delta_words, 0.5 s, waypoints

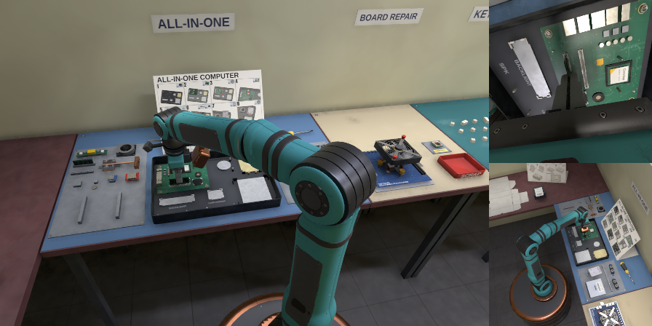R -201 742 775, 0 100 0, -21 0 98, 2. Camera 786, 2 65 76, 100 -3 0

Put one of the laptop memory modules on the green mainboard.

R right 1 down 21 tipaway 0 close 2
